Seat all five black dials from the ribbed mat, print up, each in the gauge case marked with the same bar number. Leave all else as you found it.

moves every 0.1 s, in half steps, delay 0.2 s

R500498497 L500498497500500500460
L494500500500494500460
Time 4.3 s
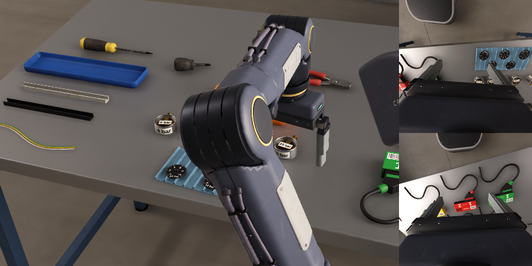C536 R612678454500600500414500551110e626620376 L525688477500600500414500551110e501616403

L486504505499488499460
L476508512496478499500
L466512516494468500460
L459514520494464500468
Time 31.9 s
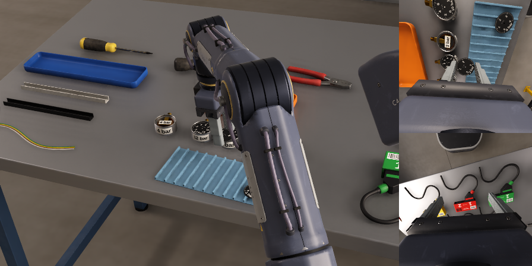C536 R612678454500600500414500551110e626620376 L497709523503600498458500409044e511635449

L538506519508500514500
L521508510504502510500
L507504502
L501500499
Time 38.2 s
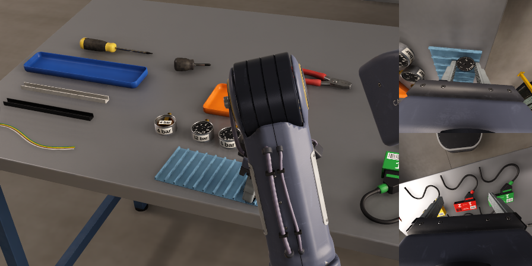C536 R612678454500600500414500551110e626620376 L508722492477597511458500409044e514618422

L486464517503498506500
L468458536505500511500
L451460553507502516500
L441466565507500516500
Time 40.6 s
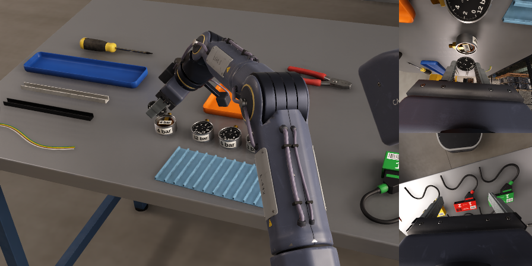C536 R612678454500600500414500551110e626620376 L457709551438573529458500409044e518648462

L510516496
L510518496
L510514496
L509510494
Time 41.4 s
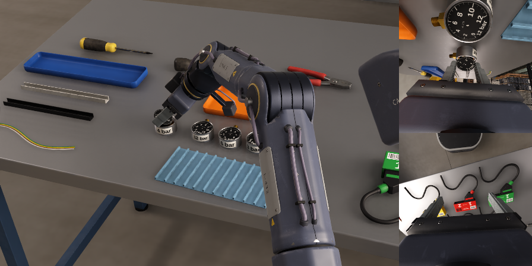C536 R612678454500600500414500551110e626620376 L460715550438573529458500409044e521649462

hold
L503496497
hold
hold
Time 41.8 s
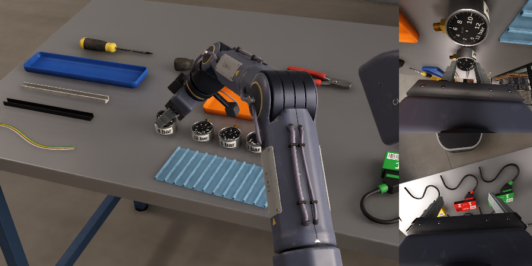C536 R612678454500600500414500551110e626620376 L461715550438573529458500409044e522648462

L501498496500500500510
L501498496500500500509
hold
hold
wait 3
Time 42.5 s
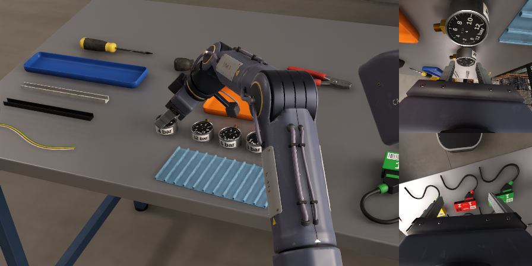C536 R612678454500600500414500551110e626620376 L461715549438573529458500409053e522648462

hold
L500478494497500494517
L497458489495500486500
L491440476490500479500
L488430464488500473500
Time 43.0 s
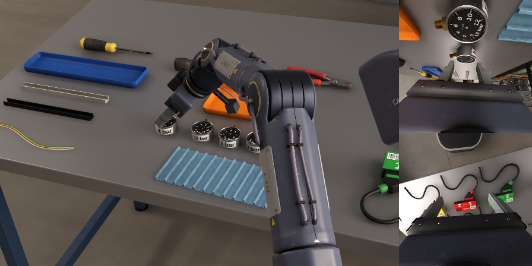C536 R612678454500600500414500551110e626620376 L461712549440575528458500409055e521647461

L482418453488500470500
L480420447486500471500
L482432450488500473500
L485446459488500476500
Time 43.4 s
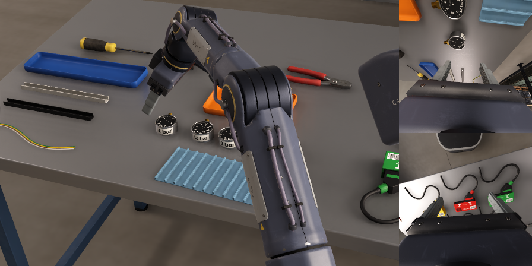C536 R612678454500600500414500551110e626620376 L458697541457588521458500409070e511643456

L489462469490500481500
L495480480495500489500
L497490489
hold
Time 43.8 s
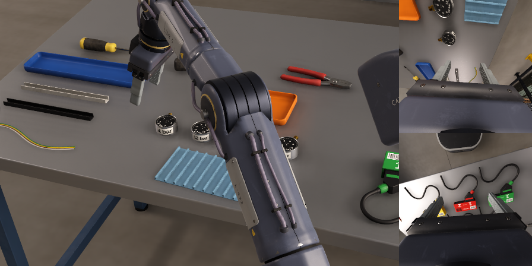C536 R612678454500600500414500551110e626620376 L455687534471595514458500409070e503644455

hold
hold
hold
hold
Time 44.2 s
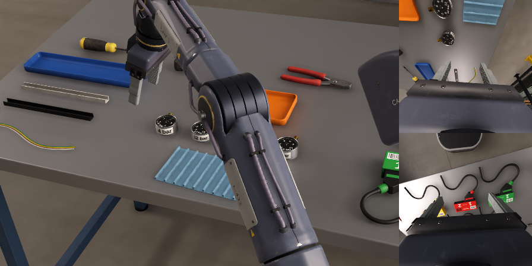C536 R612678454500600500414500551110e626620376 L455686533472595513458500409070e502645455

hold
hold
hold
hold
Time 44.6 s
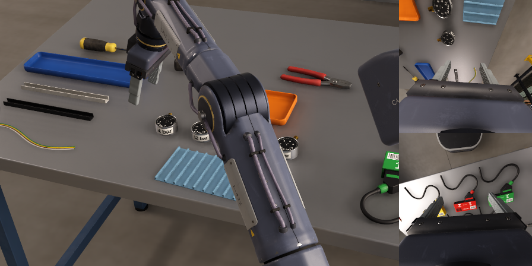C536 R612678454500600500414500551110e626620376 L455686533472595513458500409070e502645455

done
